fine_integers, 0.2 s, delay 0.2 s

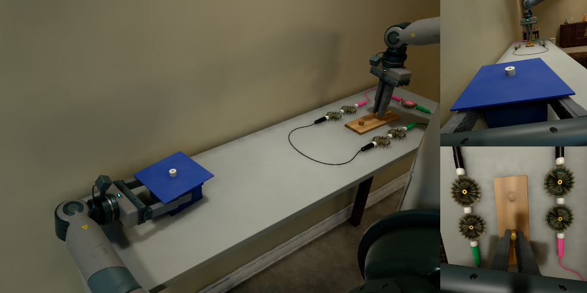R 343 -775 41, 1 2 -100, 83 -56 0, 13. L 643 -71 44, -18 -96 -21, -98 18 0, 108. Base. Camera 109 374 640, 52 -63 -57, -78 -62 -3
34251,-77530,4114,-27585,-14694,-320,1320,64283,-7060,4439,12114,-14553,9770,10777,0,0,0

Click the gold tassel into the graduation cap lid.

34322,-77459,5757,-27581,-14697,-324,6,64284,-7070,4451,12106,-14563,9790,10364,-5,-17,1
